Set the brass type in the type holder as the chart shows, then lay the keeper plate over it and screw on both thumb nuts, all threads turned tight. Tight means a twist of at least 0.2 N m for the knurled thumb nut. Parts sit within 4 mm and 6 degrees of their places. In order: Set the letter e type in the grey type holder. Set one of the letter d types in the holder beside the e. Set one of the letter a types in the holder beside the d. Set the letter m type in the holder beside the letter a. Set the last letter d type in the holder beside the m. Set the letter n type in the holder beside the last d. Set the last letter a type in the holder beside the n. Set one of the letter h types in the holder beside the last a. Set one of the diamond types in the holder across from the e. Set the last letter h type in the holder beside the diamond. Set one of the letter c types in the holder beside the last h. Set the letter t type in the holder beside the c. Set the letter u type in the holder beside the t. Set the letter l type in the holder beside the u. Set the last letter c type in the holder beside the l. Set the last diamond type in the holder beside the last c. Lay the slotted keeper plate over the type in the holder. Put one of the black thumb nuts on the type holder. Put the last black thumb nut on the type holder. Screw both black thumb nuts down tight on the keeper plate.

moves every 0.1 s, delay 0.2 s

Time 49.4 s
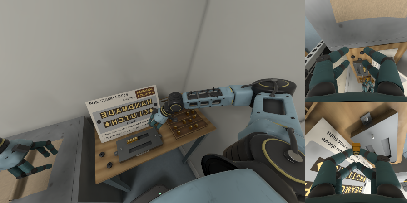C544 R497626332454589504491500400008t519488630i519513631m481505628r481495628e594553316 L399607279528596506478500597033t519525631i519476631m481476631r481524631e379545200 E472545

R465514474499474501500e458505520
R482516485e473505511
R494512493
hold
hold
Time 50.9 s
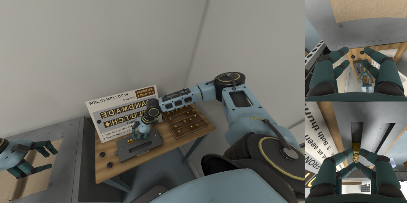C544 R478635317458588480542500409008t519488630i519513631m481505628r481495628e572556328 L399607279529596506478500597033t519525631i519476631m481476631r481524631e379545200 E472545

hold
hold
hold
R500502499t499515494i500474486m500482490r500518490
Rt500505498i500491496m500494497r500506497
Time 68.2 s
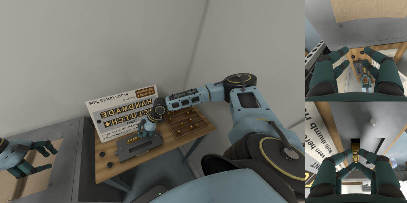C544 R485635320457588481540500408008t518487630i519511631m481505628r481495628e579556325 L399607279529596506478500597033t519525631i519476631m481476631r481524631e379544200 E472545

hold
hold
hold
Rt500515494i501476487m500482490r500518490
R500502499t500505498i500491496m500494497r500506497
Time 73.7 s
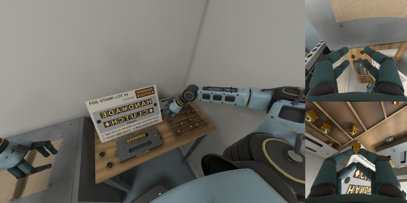C544 R520626350454588510480501402009t518488630i519513631m481505628r481495628e605554304 L399607279528596506478500597033t519525631i519476631m481476631r481524631e378544200 E472545

R433501445499460501500
R440505449499463501500
R450509456499469501500
R467514469500479501500
R482516482500488501500
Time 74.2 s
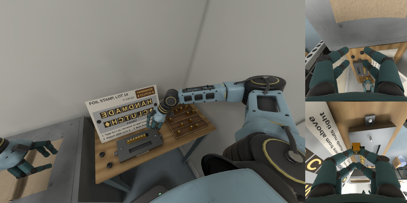C544 R496627328456589485532500405009t518488630i519513631m481505628r481495628e592553317 L399607279528596506478500597033t519525631i519476631m481476631r481524631e379544200 E472545

R493512492
R499507497
hold
hold
hold
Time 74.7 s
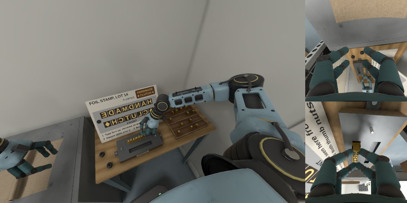C544 R489632322458588479545500411009t518488630i519513631m481505628r481495628e583555323 L399607279528596506478500597033t519525631i519476631m481476631r481524631e379544199 E472545

R499501498500501500500
R498503498500502500500
R498505498
R499507498500502500500
R500507499
R501507499
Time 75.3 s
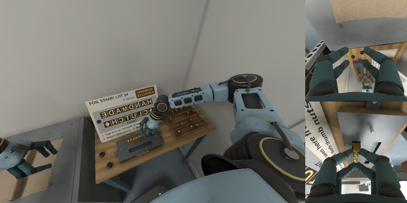C544 R489633322458588479544500410009t518488630i519513631m481505628r481495628e582555323 L399607279529596506478500597033t519525631i519476631m481476631r481524631e379544200 E472545

R501506500t501518491i500469481
R501505500
hold
hold
R500501499
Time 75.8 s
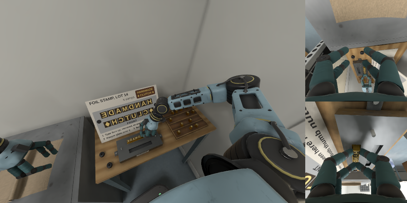C544 R488636322458588480543500410009t519488630i519513631m481505628r481495628e582556324 L399607279529596506478500597033t519525631i519476631m481476631r481524631e379544200 E472545

hold
Rt500519491i500468480
hold
Rt500510496i500483492m500489494r500511494
Rt500500499i500501500m500501500r500501500
Rt500498500i500502500m500502500r500498500
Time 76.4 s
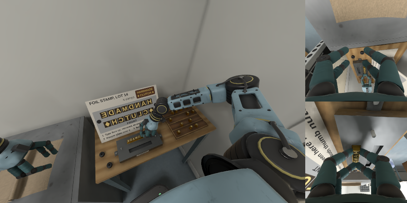C544 R488636322458588480543500410008t519488630i519513631m481505628r481495628e581556324 L399607279529596506478500597033t519525631i519476631m481476631r481524631e379544200 E472545

Rt500496500i500504500m500504500r500496500
R501494499i500504500m500503500r500496500
R502483499t500497500i500504500
R514476502500506500500t500499500i500503500m500503500r500497500
R535476507500517500500t500499500m500505501r500495501
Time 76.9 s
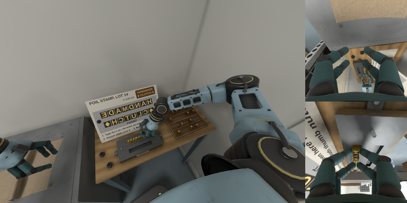C544 R488636322458588480543500410016t519484631i519516631m481509628r481491628e581556324 L399607279529596506478500597033t519525631i519476631m481476631r481524631e379544200 E472545

R554483512500526500500m500506502r500494502
R567490515500532500500m500506502r500494502
R572496516500534500500t500499500
R573499517500535500500m500503501r500497501
R573500517500535500500e544502428
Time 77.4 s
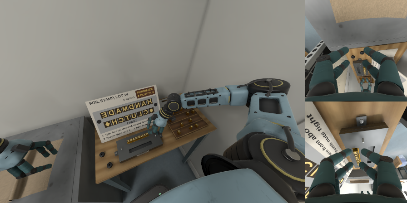C544 R502628326454588490521500402020t519482631i519519631m481515630r481485630e597554313 L399607279529596506478500597033t519525631i519476631m481476631r481524631e379544199 E472545

R573500517500535499500e535504429
R573500516500535499500
R573501516499535499500
R572502515499535500500
R571504515500534499500e507500449
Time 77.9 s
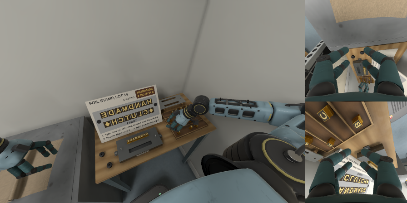C544 R530628334454588513474500403021t519481631i519519631m481518631r481482631e615555285 L399607279529596506478500597033t519525631i519476631m481476631r481524631e379544200 E472545

R561507513500529499500e504501460
R546511510500521499500
R529511506500513499500
R515508503500507499500
hold
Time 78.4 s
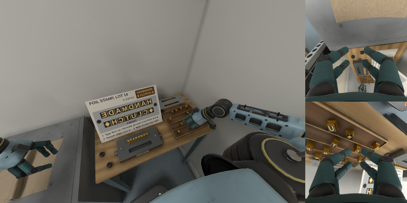C544 R556630340463588529437499423021t519481631i519519631m481518631r481482631e619555266 L399607279529596506478500597033t519525631i519476631m481476631r481524631e379544200 E472545

hold
hold
hold
R502506497
R502512495500501500500
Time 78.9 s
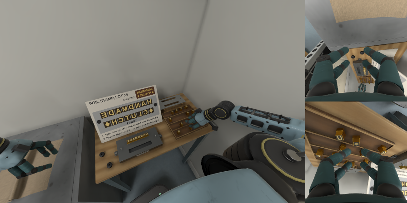C544 R559632341466589532432500427021t519481631i519519631m481518631r481482631e619555265 L399607279528596506478500597033t519525631i519476631m481476631r481524631e379544200 E472545

R502516495
R501516497t500504500i500495500m500496500r500504500
R501512498
R501508499t500504500i500495500m500496500r500504500
R502504500t500504500i500495500m500496500r500504500
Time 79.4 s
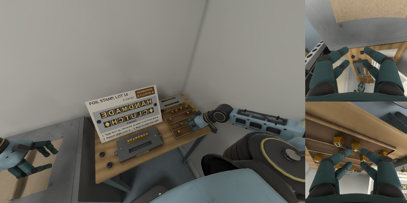C544 R560637340466589532431500427017t519483631i519517631m481517631r481483631e619555266 L399607279528596506478500597033t519525631i519476631m481476631r481524631e379544200 E472545

Rt500499500i500495500m500496500r500504500
Rt499500500i500499499m500498500r500502500
R501498500t500508497i500487494m500489495r500511495
R500490500t500517492i500476487m500479488r500521488e500503494
R498480498501498500500t500522489i500469481m500473483r500527483
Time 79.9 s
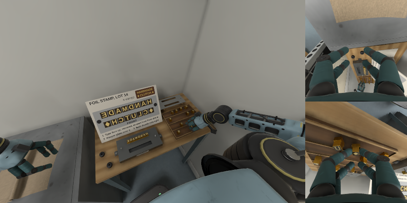C544 R560638340466589532431500427013t519485631i519514631m481511631r481489631e619555267 L399607279529596506478500597033t519525631i519476631m481476631r481524631e379544200 E472545

R484469492501491500500
R468465485500482500500i500469481m500478486r500522486
R448472477500472500500e499499517
R435482472500464501500e496501534
R426492468500459501500e493502550
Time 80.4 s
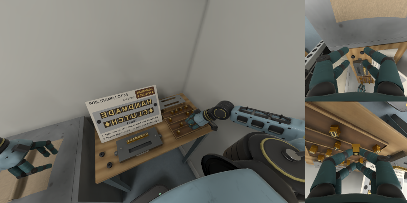C544 R554629338463589528440501420009t519488630i519512631m481505627r481495628e619555265 L399607279528596506478500597033t519525631i519476631m481476631r481524631e379544200 E472545

R423496466500457501500e487501563
R422499464500456501500e479501573
R422499463499456501500
R421499462499458500500
R421499463500462500500
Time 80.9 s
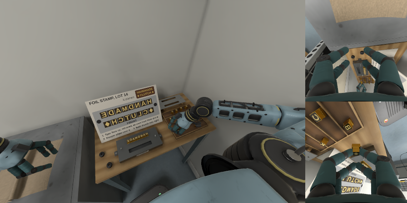C544 R525626325454589505491500400009t519488630i519512631m481505627r481495628e616555284 L399607279528596506478500597033t519525631i519476631m481476631r481524631e379544200 E472545

R420499464500469501500
R420499464500477501500e422496571
R419500464500486501500
R421501465500492501500
R429505468
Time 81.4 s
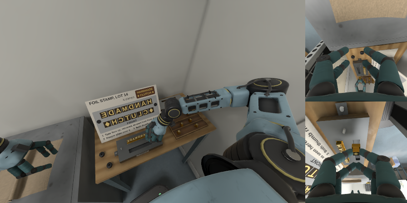C544 R494626310457589483535499406009t519488630i519512631m481505627r481495628e594554316 L399607279528596506478500597033t519525631i519476631m481476631r481524631e379544200 E472545

R440509473
R460514481
R479515490
R493512496
R499507499
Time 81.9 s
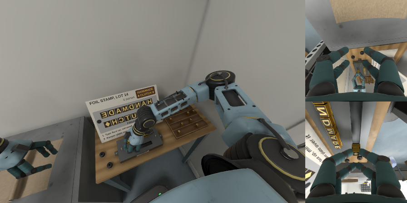C544 R470629300458589481540499408009t519488630i519512631m481505627r481495628e565556330 L399607279529596506478500597033t519525631i519476631m481476631r481524631e380544200 E472545

hold
hold
hold
hold
R501502500
R501505500
